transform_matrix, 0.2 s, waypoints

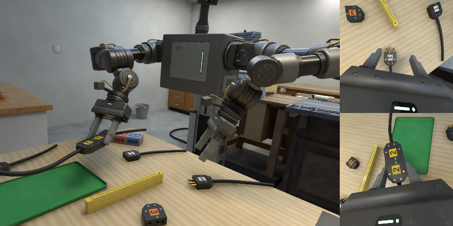R 648 92 121, 61 24 -76, 36 -93 0, 50. L 443 320 105, 33 -36 -87, -74 -67 -1, 76. Base. Camera 988 658 368, -73 -64 -24, -67 74 8
right matrix: 0.706 0.358 0.611 0.648 0.270 -0.934 0.236 0.092 0.655 -0.002 -0.756 0.121; gripper: 0.050
left matrix: 0.582 -0.743 0.329 0.443 -0.651 -0.669 -0.359 0.320 0.487 -0.006 -0.873 0.105; gripper: 0.076
base: 0.000 0.000 0.000

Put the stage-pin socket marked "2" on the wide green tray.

right matrix: 0.749 0.075 0.658 0.705 0.057 -0.997 0.049 0.096 0.660 0.000 -0.751 0.106; gripper: 0.040
left matrix: 0.725 -0.587 0.360 0.439 -0.529 -0.810 -0.254 0.343 0.441 -0.006 -0.898 0.065
